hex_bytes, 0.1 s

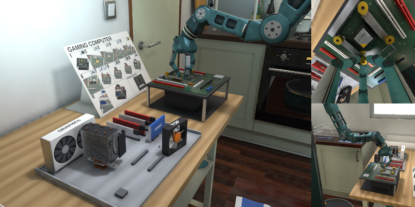R 113 345 1064, 0 100 0, 95 0 -31, 16, tips 0 -16 153, 15 9 153, -13 7 152. Base. Camera 488, 0 41 91, 100 0 0

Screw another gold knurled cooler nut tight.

8008008007FE8095D8D718007D580C82C8108017D681C80D800800800
